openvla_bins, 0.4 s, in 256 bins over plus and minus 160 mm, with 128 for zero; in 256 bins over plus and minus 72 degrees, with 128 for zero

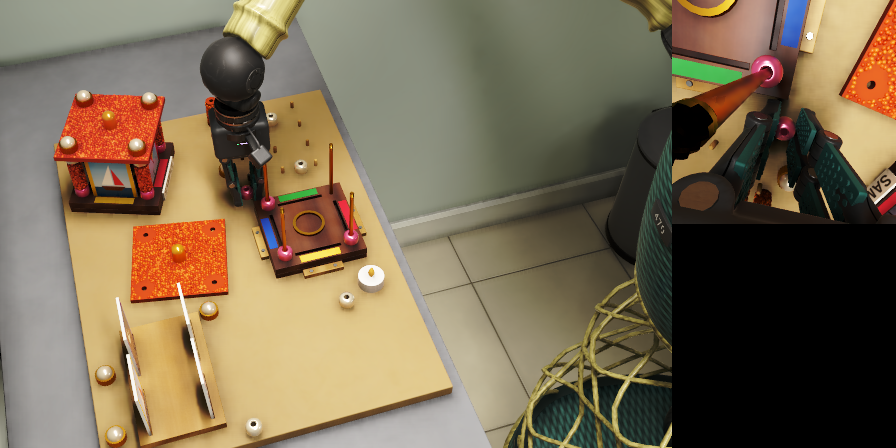R -139 -59 1406, 0 65 76, -98 16 -14, 18. Camera 1077, 0 -65 -76

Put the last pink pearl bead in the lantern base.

128 124 123 128 128 128 22
